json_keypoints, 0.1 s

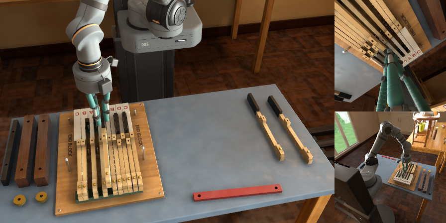R 419 -206 105, 0 0 -100, 0 -100 0, 17. Base. Camera 1219 -150 840, -72 14 -67, 19 98 0
{"arm": {"points": [420.0, -205.9, 225.0, 419.4, -187.0, 105.1, 419.5, -224.2, 105.0]}, "base": [0.0, 0.0, 0.000]}

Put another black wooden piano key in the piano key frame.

{"arm": {"points": [419.8, -204.3, 222.8, 419.7, -188.8, 102.7, 419.8, -220.5, 102.8]}}
